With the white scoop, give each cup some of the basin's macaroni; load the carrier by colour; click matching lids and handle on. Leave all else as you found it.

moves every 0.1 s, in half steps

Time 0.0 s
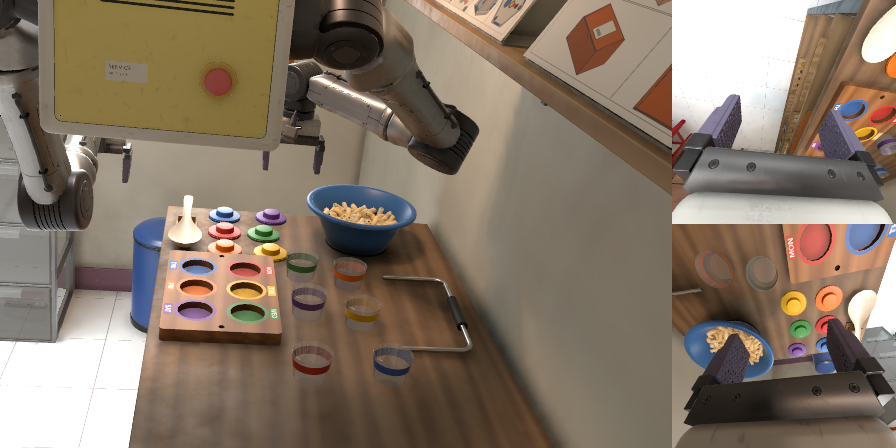C523 R495636638500600500401500487094e562597590 L401650628500600500599500513094e405631551

hold
R491502494500496500500 L491502492500504500500
R474506487500488500500 L477506481500512500500e493508482
R460510477500480500500 L457512462500520500500e495512466
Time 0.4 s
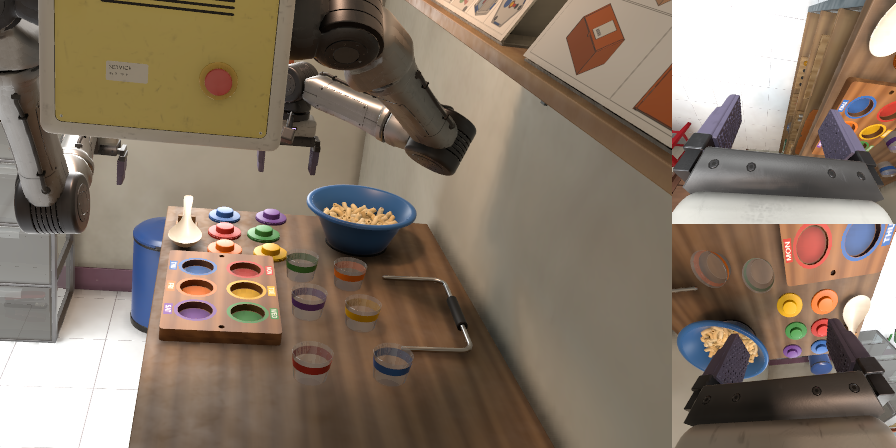C523 R492637636500600500402500481094e561598591 L397651625500600500600500507094e404632549

R452512474500476500500 L439518449500528500500e485516454
R451512471500476500500 L429520438500534500500e465518444
R449510471500476500500 L424520433500538500500e445518438
R448510473500476500500 L420522432500538500500
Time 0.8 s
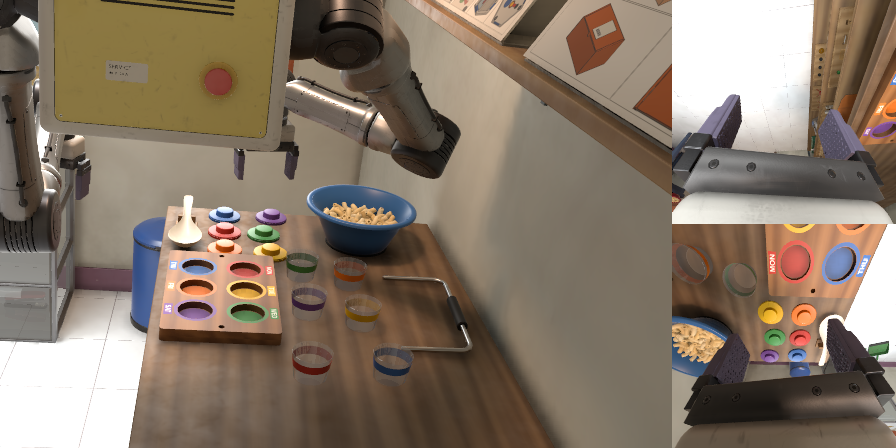C523 R481640630500600500407500464094e555601593 L382655611500600500598500481094e397635537

R450512473500476500500 L422522433500538500500
R450512473500476500500 L424520431500538500500
R450510473500476500500 L423518429500538500500
R450510473500476500500 L423514429500538502500
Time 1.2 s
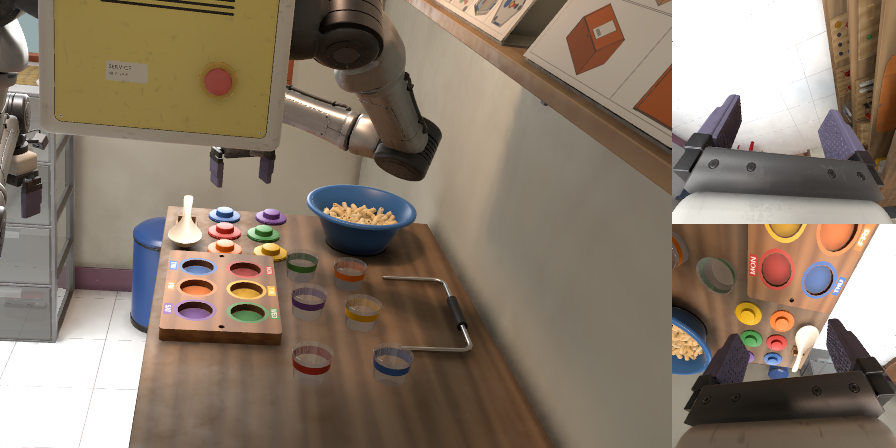C523 R470642624500600500415500447094e547604595 L365659596500600500589500454094e381637521

R450512473500476500500 L425510427500538502500
R451512471500476500500 L427508426500538500500
R451512471500476500500 L428506424498538500500e440476422
R450512473500476500500 L428502422498540500500e443470421
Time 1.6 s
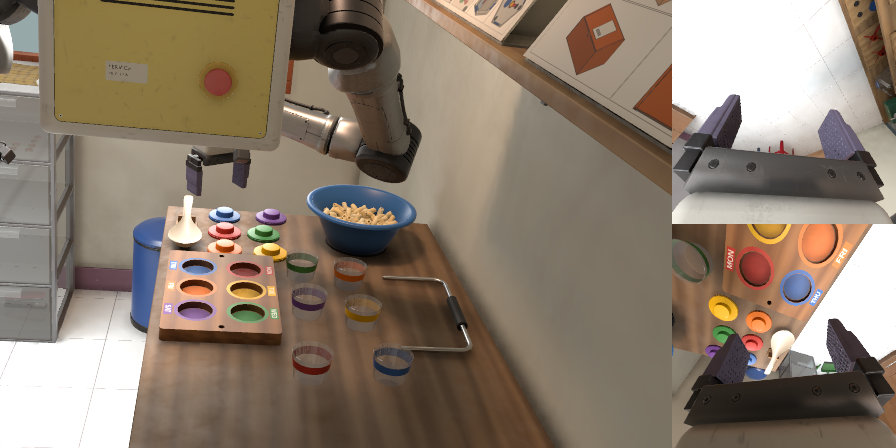C523 R460645618500600501426501433094e539606596 L349660580500600500571500430094e366632504

R450512473498476500500 L430496422500540500500e444462417
R451510471498476500500 L433492421500538500500e446454417
R451510471500476500500 L433490419500538500500e450448416
R452512474500476502500 L435488419500540500500e456444417
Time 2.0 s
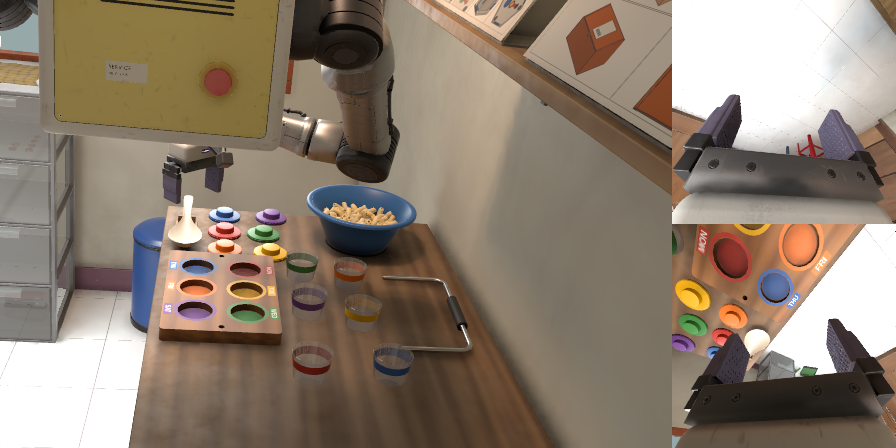C523 R449647612500600500440500420094e530608598 L334659563500600500547500412094e355623486

R450512473500476502500 L437486418500540500500e461440421
R454510476500478500500 L439484418500538500500e467436424
R461508480500480500500 L438482416500538500500e472434427
R476506487500488500500 L439482420500538500500e479436434
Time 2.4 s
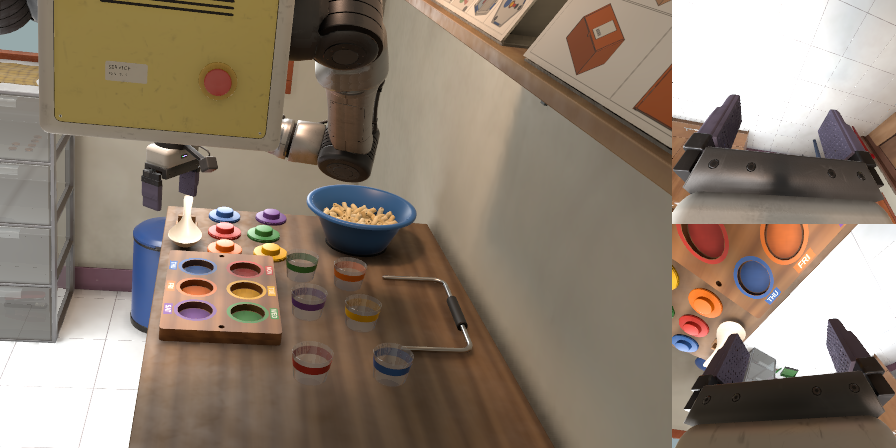C523 R440649607500600500453500412094e521609599 L321655545500600500520500402094e347609469

R491502494 L444484425500536500500e485438442
L455488440500528500500e491450455
R502500500500500500500 L470492457500520500500e496466471
L484496476500510502500
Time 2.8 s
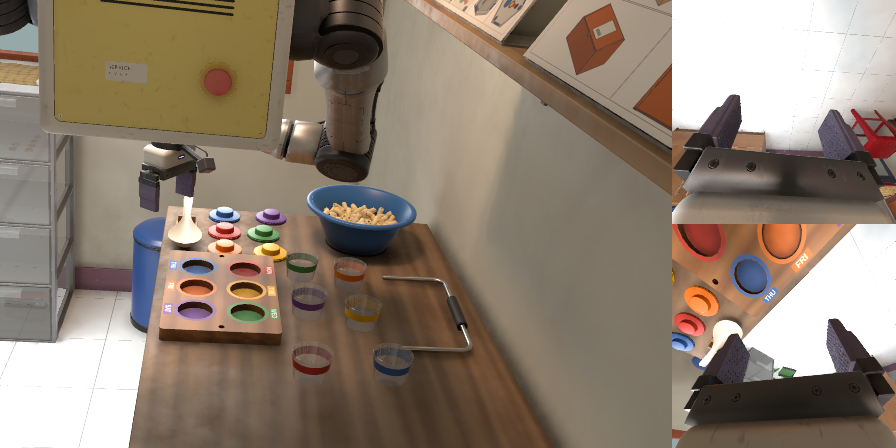C523 R439649607500600500453500412094e520609599 L312652533500600501500501400094e345598459

L493498493500504502500
hold
L500500500
hold
B500500498
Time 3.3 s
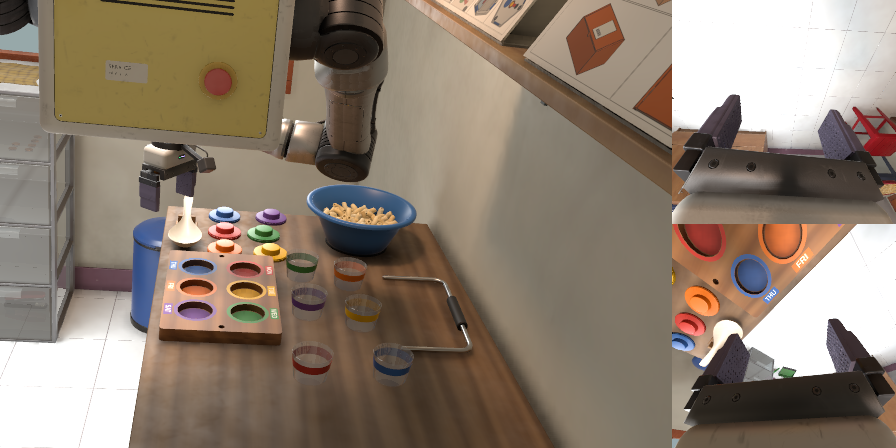C523 R439649607500600500453500412094e520609599 L312652533500600500500500400094e345597458

B501500493
B503500486
B504500478
B505500471
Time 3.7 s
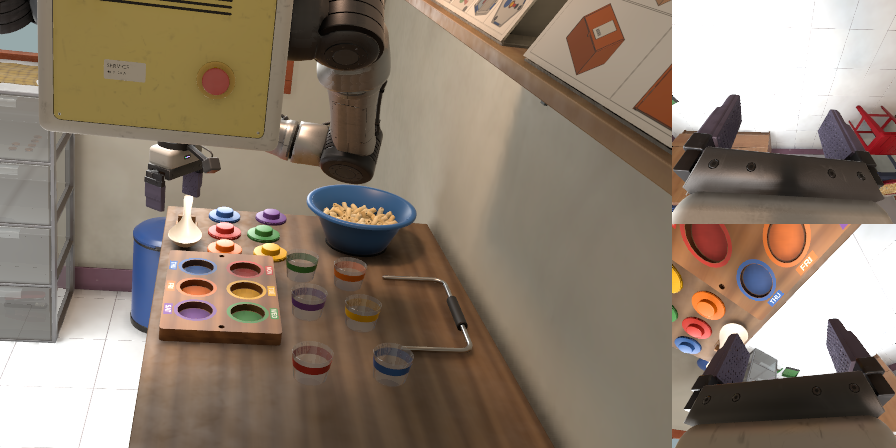C523 R443649608500600500450500413094e523609597 L313652539500600500496500400094e343597464

B506500464
B507501457
B508501451
B510501446
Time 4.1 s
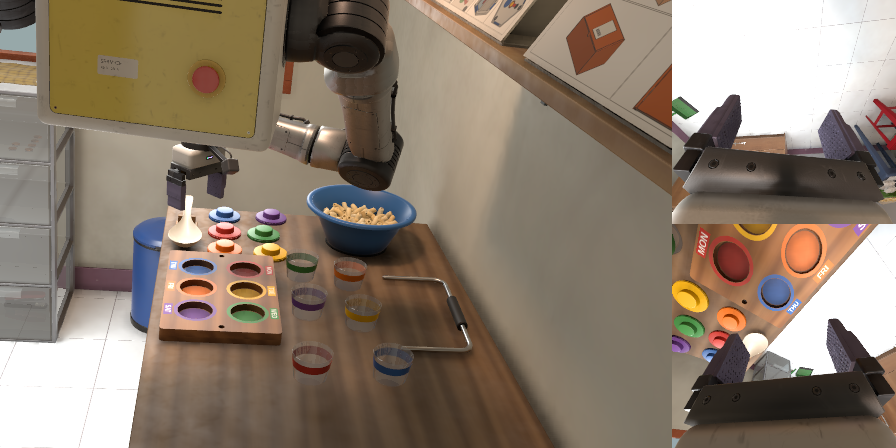C523 R454649612500600500439500420094e533609591 L316652560500600500483500401094e337597481

B511502440
B513503435
B514503430
B514504427
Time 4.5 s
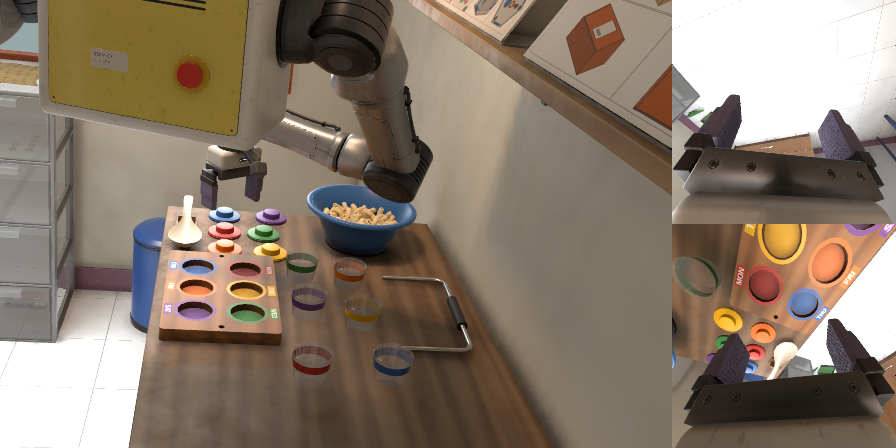C523 R471649615500600500425500434094e544609580 L326652591500600500465500406094e331597509

B514506423
B515507421
B515508419
B515509417
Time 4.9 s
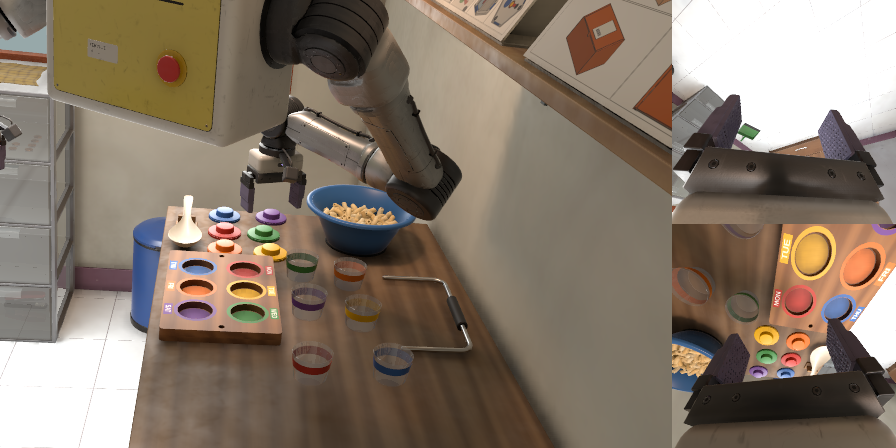C523 R491649615500600500412500453094e554609563 L344652626500600500443500418094e330597546

B515510416
B514511415
B514512415
B513513417
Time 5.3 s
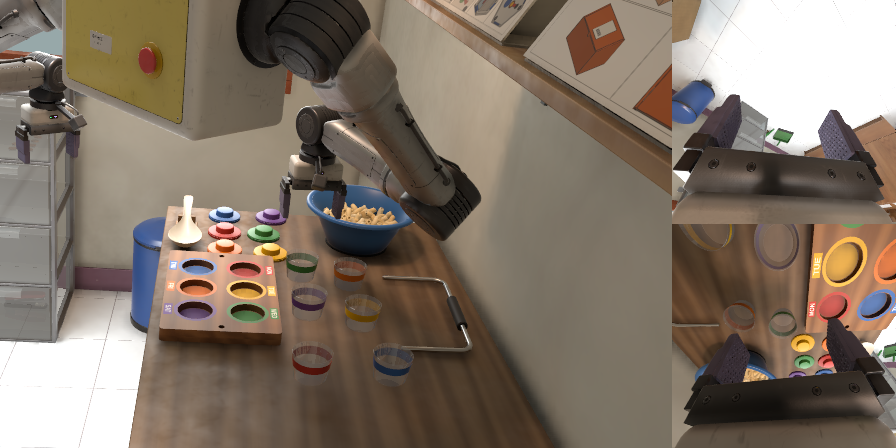C523 R510649610500600500403500477094e558609544 L371652658500600500424500435094e336597584

B511513420
B510513421
B508513424
B507512427
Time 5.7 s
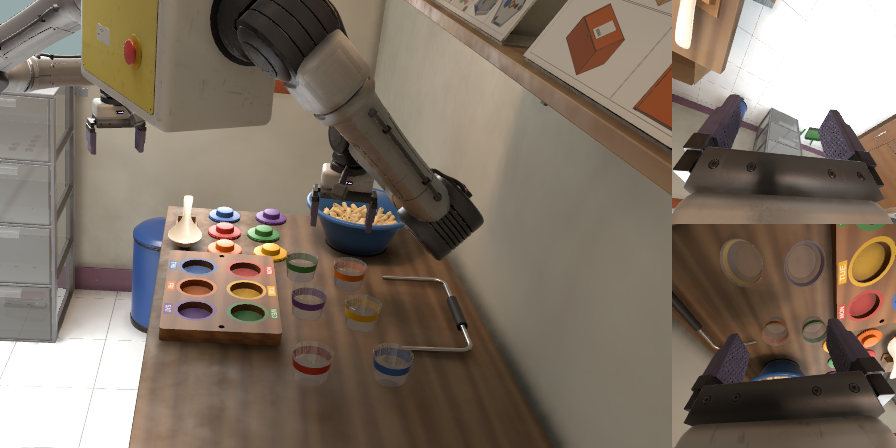C523 R523649602500600500400500498094e554609526 L396652678500600500412500452094e349597617

B506511431
B505511436
B504510442
B503509447
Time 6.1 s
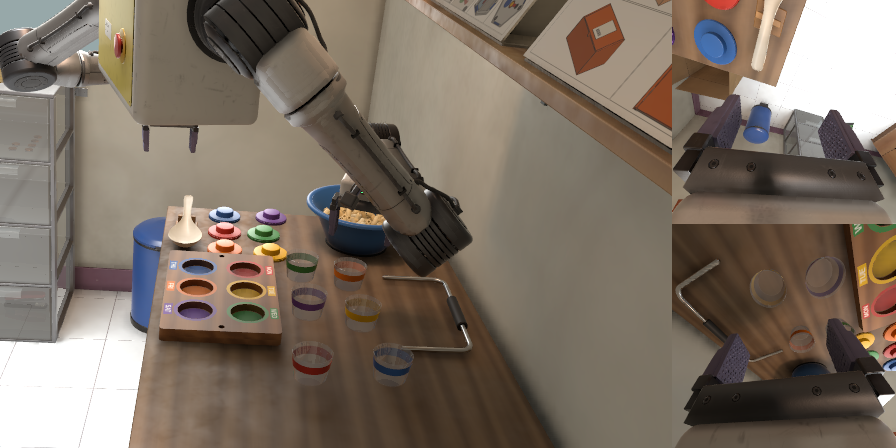C523 R533649591500600500402500520094e548609511 L426652693500600500404500473094e364597640

B502508453
B502507459
B501506465
B501505472
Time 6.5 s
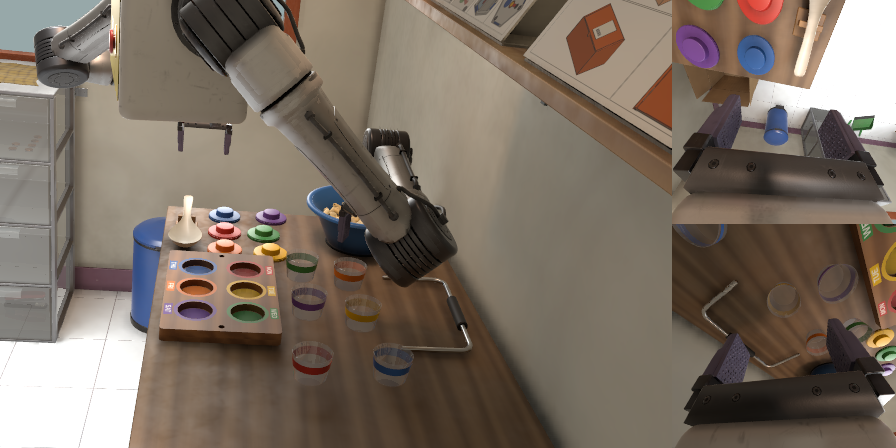C523 R537649583500600500406500533094e541609501 L444652698500600500401500485094e376597654

B501503479
B500502487
hold
hold
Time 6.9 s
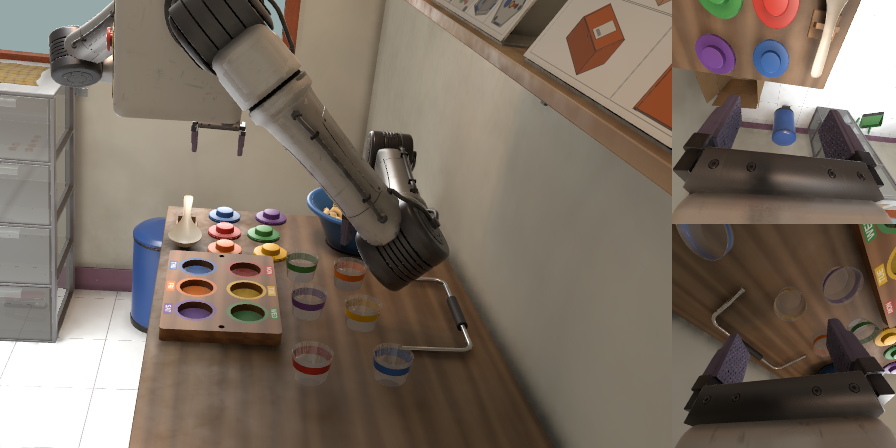C523 R538649580500600500407500537094e539609498 L450652699500600500401500490094e380597658

hold
hold
L500500500
hold
hold
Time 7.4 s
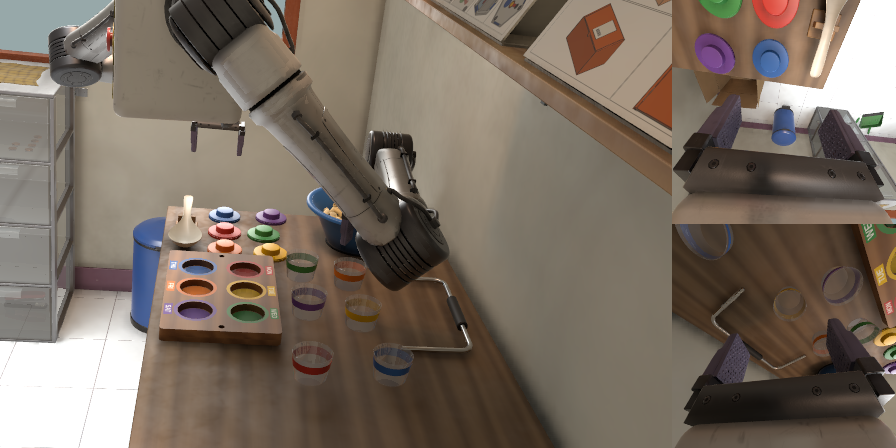C523 R538649580500600500407500537094e539609499 L450652699500600500401500489094e380597657

R504498480500498500500 L491516492494500499460
R508494459502494500500 L480534486488498500460
R514492431504492499500 L469556473482498498460
R518490414504490499500 L462572468476498497460
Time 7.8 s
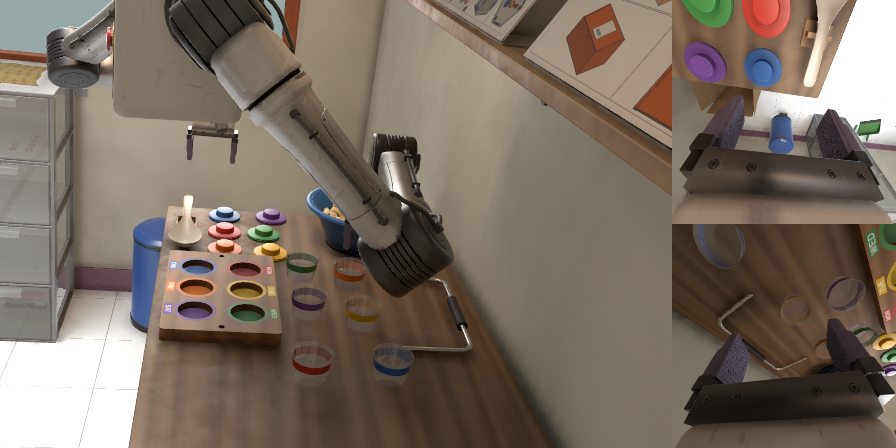C523 R539648572500600502406500533094e539608490 L446659696501600492401500489083e379598655

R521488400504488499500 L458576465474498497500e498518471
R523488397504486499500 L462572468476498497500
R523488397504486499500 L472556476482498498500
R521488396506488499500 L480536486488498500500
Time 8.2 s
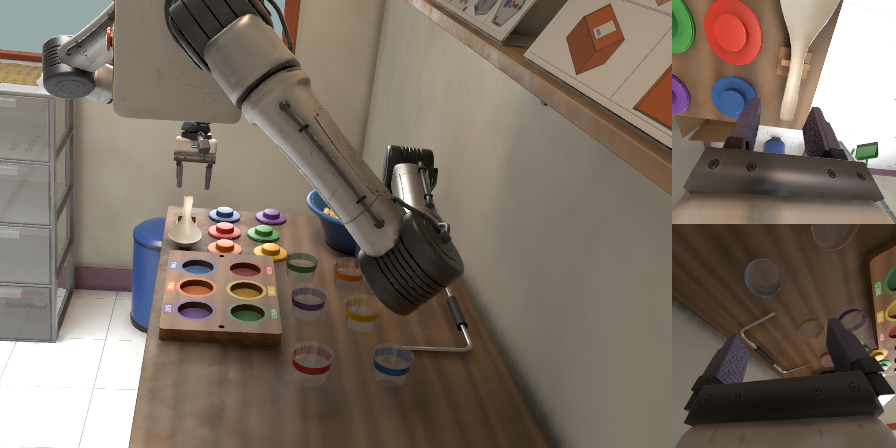C523 R544646550501600505403500524094e537601466 L439674689503597475401500487052e379602650

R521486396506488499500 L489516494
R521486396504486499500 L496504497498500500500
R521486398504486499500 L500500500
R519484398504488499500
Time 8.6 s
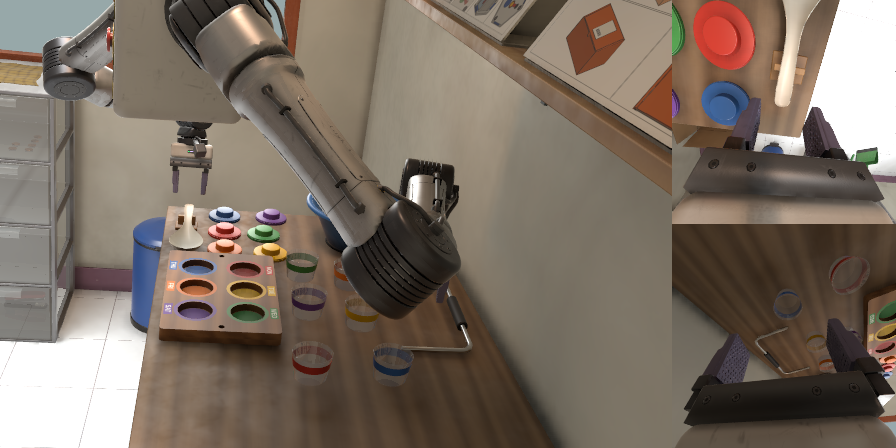C523 R549643527501600509401500514094e530589444 L437676688504596472401500487052e379602650

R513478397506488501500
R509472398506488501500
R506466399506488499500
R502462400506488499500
